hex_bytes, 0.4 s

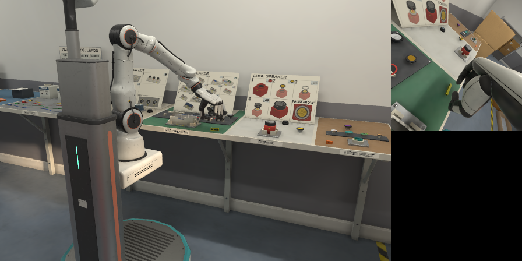R 94 441 1641, 2 100 -1, 98 -2 -22, 13, tips 25 42 154, 25 91 156, 9 62 105, -14 57 94, -31 55 85. Base. Camera 493, 0 29 96, 100 0 0

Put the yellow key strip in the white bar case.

806810834800800800CF77E677F80D7E7886802800800800800800800800800800800800800
